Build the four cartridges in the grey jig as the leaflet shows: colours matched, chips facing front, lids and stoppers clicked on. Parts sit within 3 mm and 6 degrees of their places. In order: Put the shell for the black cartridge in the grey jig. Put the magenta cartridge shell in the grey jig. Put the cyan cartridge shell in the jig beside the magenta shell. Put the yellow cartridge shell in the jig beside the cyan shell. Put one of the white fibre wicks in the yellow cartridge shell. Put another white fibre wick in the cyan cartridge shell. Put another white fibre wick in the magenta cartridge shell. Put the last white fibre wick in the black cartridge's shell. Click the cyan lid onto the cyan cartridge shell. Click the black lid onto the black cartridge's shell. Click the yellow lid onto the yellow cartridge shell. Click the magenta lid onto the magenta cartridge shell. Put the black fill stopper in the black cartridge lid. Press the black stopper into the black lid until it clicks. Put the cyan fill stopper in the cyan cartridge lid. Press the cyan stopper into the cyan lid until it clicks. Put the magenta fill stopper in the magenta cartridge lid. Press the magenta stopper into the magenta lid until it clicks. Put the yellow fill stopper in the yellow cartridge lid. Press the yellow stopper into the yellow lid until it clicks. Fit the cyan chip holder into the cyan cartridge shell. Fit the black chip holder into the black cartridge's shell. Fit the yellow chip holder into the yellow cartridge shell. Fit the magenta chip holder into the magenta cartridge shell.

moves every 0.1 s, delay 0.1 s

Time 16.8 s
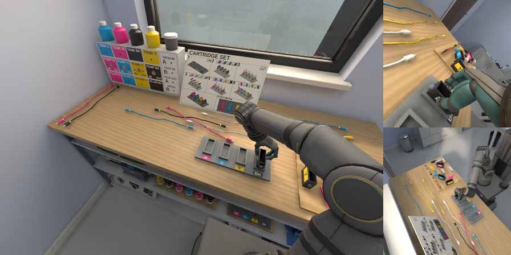C547 R569627334499600497594500465020t513523604i520556605m505556605e563556269

Rt502513496i499493498m500493498
Rt501505499i500498499m500498499
R500499500t500499500i500501500m500501500
Rt500499500i500501500
Rt500498500i500502500m500502500
Rt500498500i500502500m500502500
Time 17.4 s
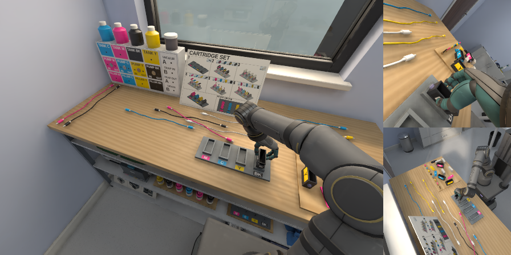C547 R569627334499600497594500465024t514520604i520558605m505557605e563556269

Rt500494500i500506500m500506500
R501500500
Rt499496500
Rm500502500
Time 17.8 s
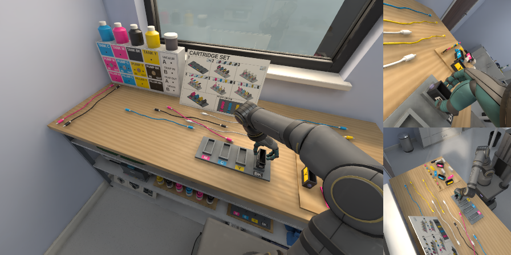C547 R569627334499600497594500465034t513516604i520563605m505563605e563556269

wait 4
R501498500
R501490500
R503481499
R517475491500503500500
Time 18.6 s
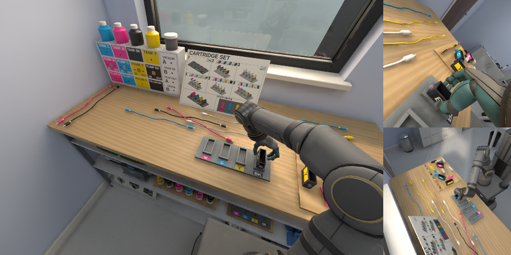C547 R569626334499600497594500465036t513515604i520564605m505564605e562556269

R534474481500506500500
R552478470500512500500
R563485463501517500500e492490472
R570491460501520500500
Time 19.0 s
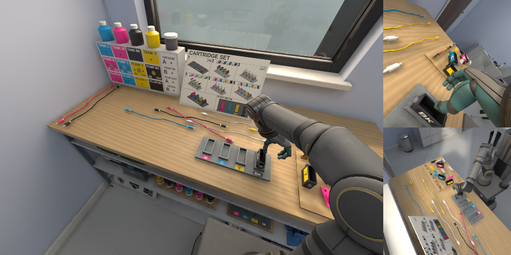C547 R577618329499600497592500460036t513515604i520564605m505564605e559553262

R572495458501522499500
R573498458500522499500
R573499457500523499500
R574499457500523499500
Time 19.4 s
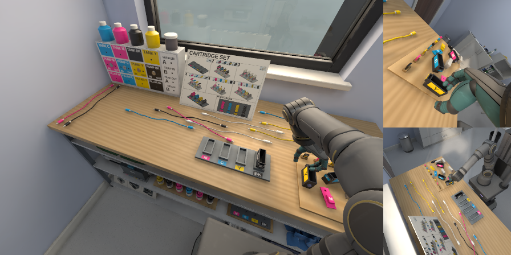C547 R599616316498600499580501440036t513515604i520564605m505564605e559551256

R574500457500522499500
R574500457500522499500
R574500457500522499500e537513498
R573501458500522499500e541517498
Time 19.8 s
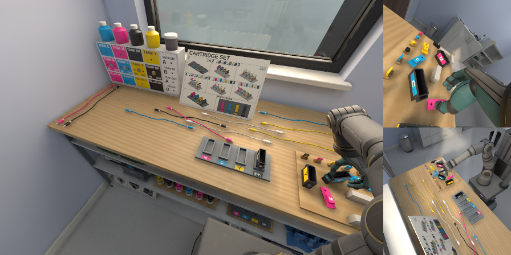C547 R622616303498600500563501422036t513515604i520564605m505564605e566553255

R573503458500522498500e543520499
R569505460500519498500e541523500
R562508463500515498500e537523501
R547512472500510499500e528520500
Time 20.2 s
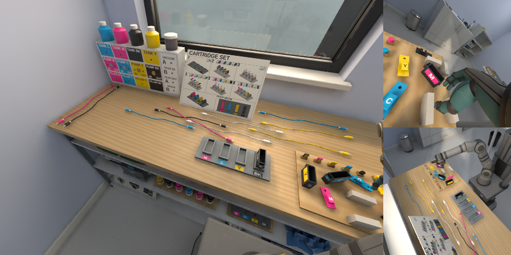C547 R645617289499600500543501410036t513515604i520564605m505564605e579559255

R531514482
R516511491
hold
hold
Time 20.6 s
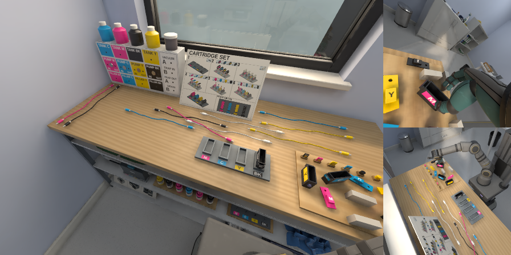C546 R658618283499600500536500407036t513515604i520564605m505564605e588561255

R501501500
hold
hold
R500508500
R499515500
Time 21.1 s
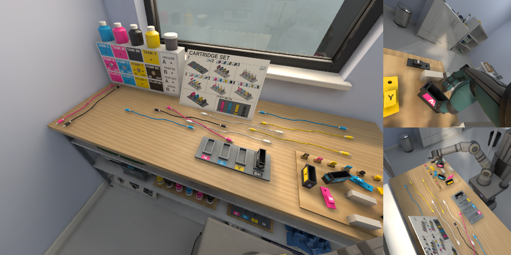C546 R659618282500600500536500407036t513515604i520564605m505564605e588562255

R499519500
R499517501
R500511501
hold
